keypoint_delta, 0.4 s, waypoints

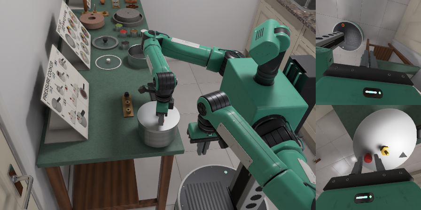R 67 864 852, 1 100 0, 9 0 100, 36. L 190 731 581, 1 100 0, -98 1 -18, 5. Camera 1874, 4 68 74, 100 -6 0

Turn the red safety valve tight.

R499500500547499518454501482 L500500501496500498505500500
